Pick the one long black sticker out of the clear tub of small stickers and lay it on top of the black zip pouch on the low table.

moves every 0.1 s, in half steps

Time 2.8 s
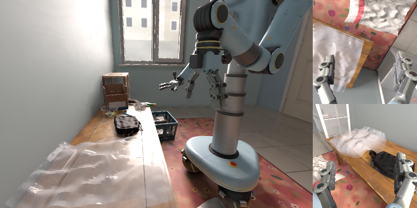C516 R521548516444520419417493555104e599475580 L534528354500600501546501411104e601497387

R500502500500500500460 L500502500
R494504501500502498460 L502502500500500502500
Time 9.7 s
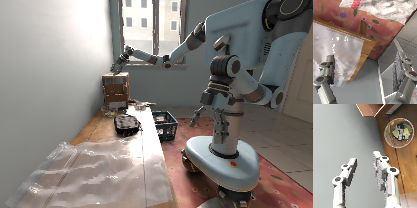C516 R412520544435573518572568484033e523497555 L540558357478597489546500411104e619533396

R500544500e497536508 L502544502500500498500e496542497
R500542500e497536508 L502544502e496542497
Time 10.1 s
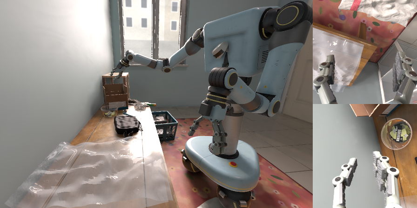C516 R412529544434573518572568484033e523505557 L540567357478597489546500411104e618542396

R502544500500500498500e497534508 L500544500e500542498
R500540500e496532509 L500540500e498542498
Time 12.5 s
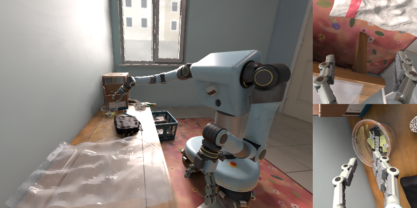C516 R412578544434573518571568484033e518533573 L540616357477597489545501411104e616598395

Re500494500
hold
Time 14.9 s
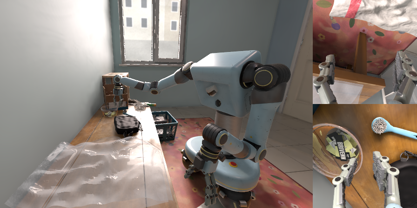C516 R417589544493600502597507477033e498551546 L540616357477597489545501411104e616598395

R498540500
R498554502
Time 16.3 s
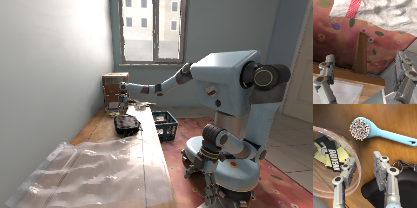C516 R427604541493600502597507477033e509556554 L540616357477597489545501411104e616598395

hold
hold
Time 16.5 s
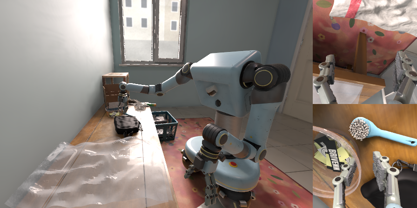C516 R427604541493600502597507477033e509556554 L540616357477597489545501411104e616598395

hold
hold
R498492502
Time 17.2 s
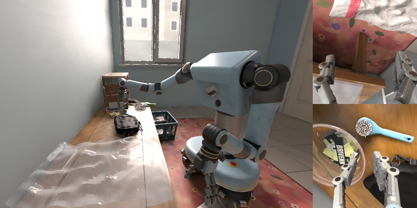C516 R425595541493600502597507477033e507554554 L540616357477597489545501411104e616598395

R474440507498502498500
R460458509499504496500
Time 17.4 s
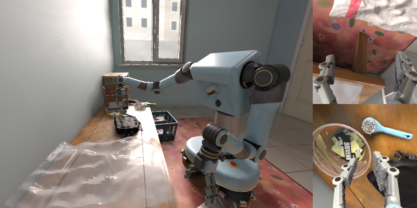C516 R423589542494600501597506476033e503551552 L540616357477597489545501411104e616598395

R452480507499504494500
R460494505499504496500
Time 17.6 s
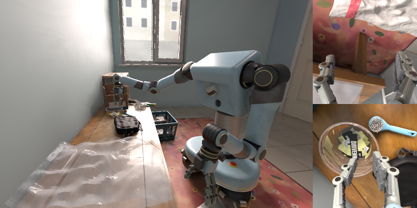C516 R417587543497600500597503474033e497550545 L540616357477597489545501411104e616598395

R475496504500502498500
R487500504
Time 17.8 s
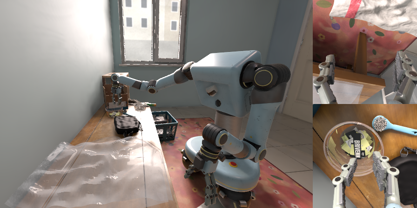C516 R415586543498600500596502474033e494548541 L540616357477597489545501411104e616598395

hold
hold
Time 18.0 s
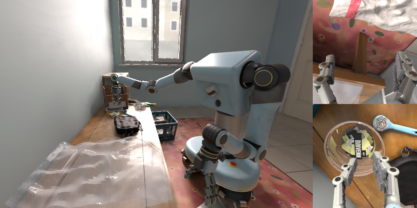C516 R414586543498600500597502474033e493548540 L540616357477597489545501411104e616598395

hold
R496508501500502500500
R489518502
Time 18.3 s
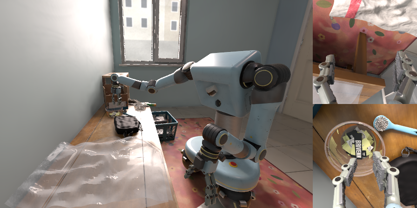C516 R414587544498600501596502473033e493548540 L540616357477597489545501411104e616598395

R479532504500504500500
R475544506500506500500
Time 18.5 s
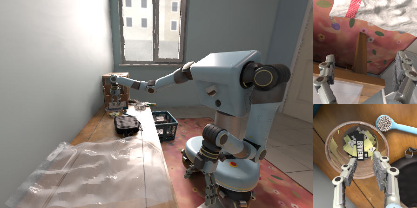C516 R412590544498600500596502472033e491547537 L540616357477597489545501411104e616598395

R481552505
R491554502502502502500
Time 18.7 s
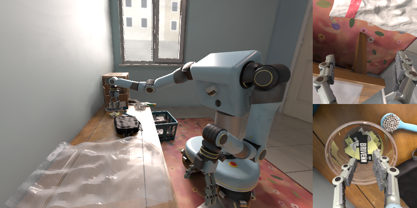C516 R410594544498600500596502471033e489546534 L540616357477597489545501411104e616598395

R496542501
R498528502
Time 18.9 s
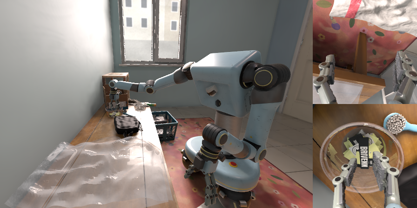C516 R409601545498600501595502470033e489547533 L540616357477597489545501411104e616598395

R500514500
hold
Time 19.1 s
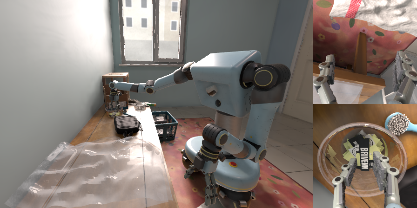C516 R409602545497600501595503470033e489547533 L540616357477597489545501411104e616598395

hold
hold
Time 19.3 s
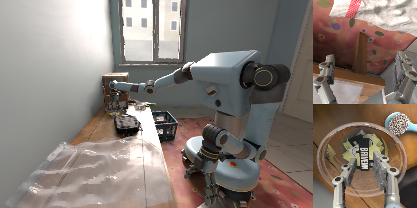C516 R409602545497600501595503470033e489548533 L540616357477597489545501411104e616598395

R498508502505500495500
R498516500510502492500
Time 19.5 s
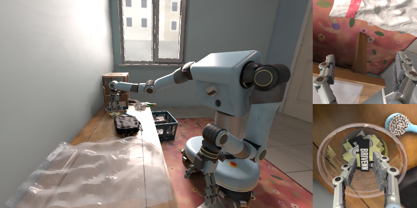C516 R409603545499600502595502470033e488547531 L540616357477597489545501411104e616598395

R498522498510502492500
R498526498507500493500
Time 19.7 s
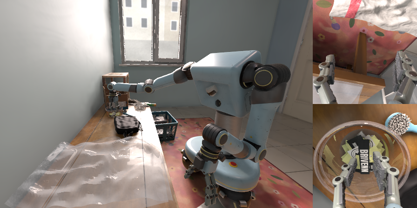C516 R409605545502600506595500469033e486544528 L540616357477597489545501411104e616598395

R498522498
R500516498502500498500
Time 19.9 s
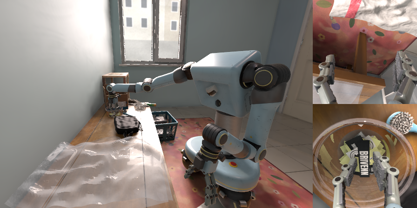C516 R409608544504600507595498470033e484542525 L540616357477597489545501411104e616598395

R500508502
R500504500500500500484
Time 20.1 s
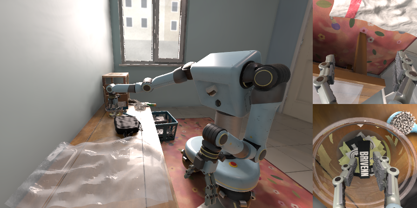C516 R409609544504600508595498469033e484541525 L540616357477597489545501411104e616598395

R500504500
R500504502
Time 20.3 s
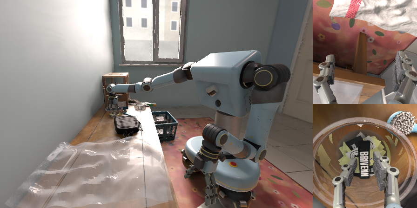C516 R409609544504600508595498469033e484541525 L540616357477597489545501411104e616598395

R498504500
hold
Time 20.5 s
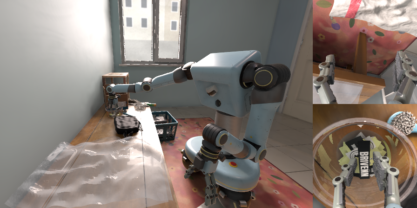C516 R409609544504600508595498469033e483541524 L540616357477597489545501411104e616598395

R500502500
R500500502
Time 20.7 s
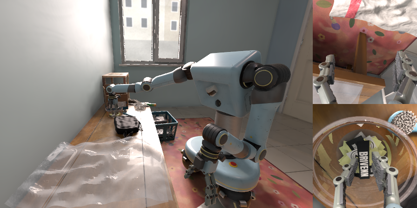C516 R409609544504600508595498470024e483541524 L540616357477597489545501411104e616598395

R500494502
R500484500500500500497
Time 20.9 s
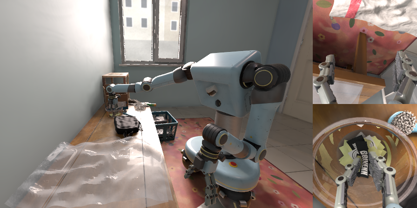C516 R409609544504600508595498469017e484541524 L540616357477597489545501411104e616598395

R500476500
R502466500
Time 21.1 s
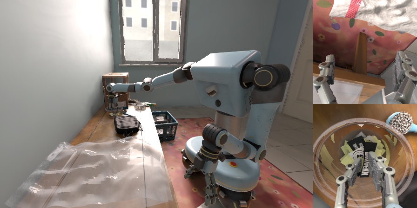C516 R409606544504600508595498469014e484542525 L540616357477597489545501411104e616598395

R502452500
R500442500
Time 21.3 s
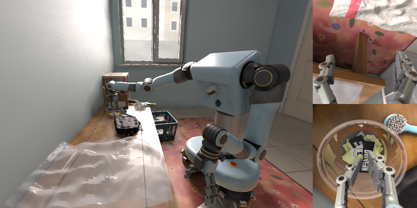C516 R409601544504600508595498470014e485543527 L540616357477597489545501411104e616598395

R500442500
R502450500500500500503
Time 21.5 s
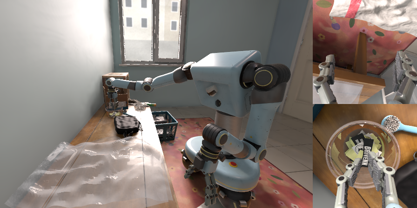C516 R409595544504600508595499470014e485541528 L540616357477597489545501411104e616598395

R502464500
R500480500
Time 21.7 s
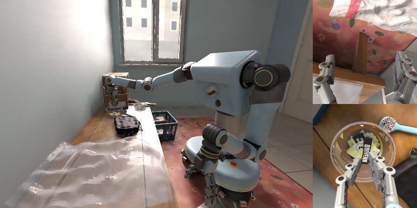C516 R409590544504600508595499470017e485541529 L540616357477597489545501411104e616598395

R500492498
R500498498
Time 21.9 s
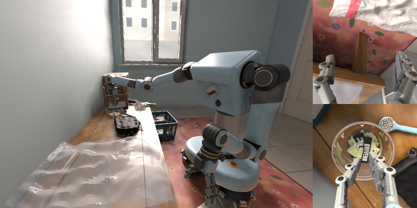C516 R409588544504600508595499470017e485540529 L540616357477597489545501411104e616598395

hold
hold
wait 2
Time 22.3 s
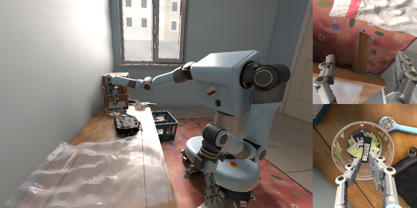C516 R409588544504600508595498470017e485540528 L540616357477597489545501411104e616598395

R502508500500502500515
R502518500500506502500
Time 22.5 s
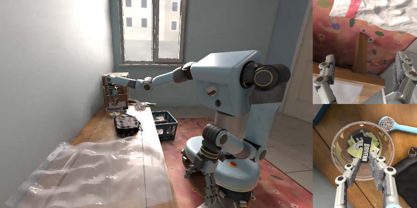C516 R409589544504600508595498468023e485541528 L540616357477597489545501411104e616598395

R502532498500510502500
R505542497498514502500
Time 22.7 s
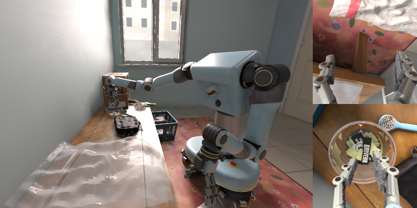C516 R409592544504600508594499466032e485542529 L540616357477597489545501411104e616598395

R507548497498516502500
R504546499500516502500
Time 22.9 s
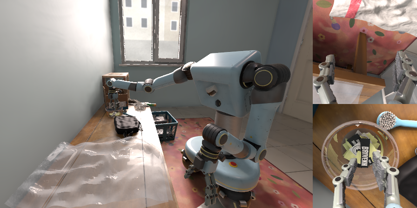C516 R410597544504600507592499460032e486544529 L540616357477597489545501411104e616598395

R504536499500512502500
R502524498500508502500
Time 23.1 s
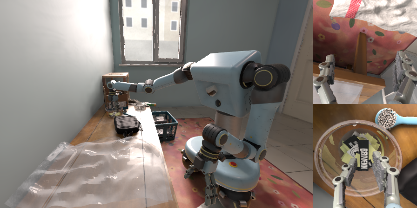C516 R410602544503600506589500455032e487546529 L540616357477597489545501411104e616598395

hold
hold
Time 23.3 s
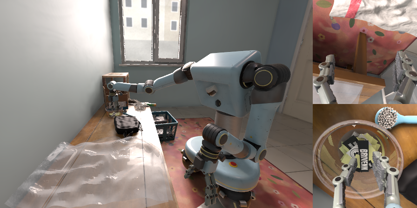C516 R410602543503600506589500454032e487546529 L540616357477597489545501411104e616598395

hold
hold
R500510498504498501500
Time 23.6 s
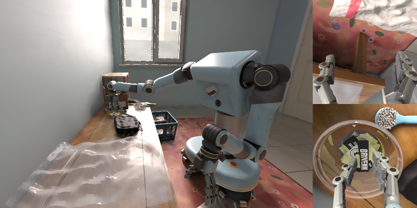C516 R410602544503600507589500454032e487546529 L540616357477597489545501411104e616598395

R500518498508498501500
R499524496508498501500
